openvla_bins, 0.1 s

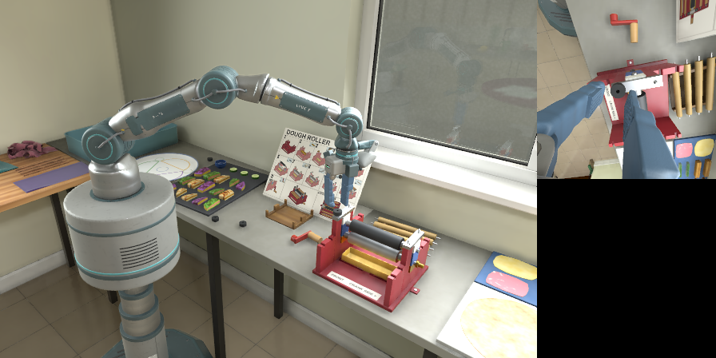R 226 67 1283, 0 90 43, 93 -16 34, 35. Base. Camera 838, 0 -90 -43

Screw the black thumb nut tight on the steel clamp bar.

128 129 128 130 121 125 42 128 128 128
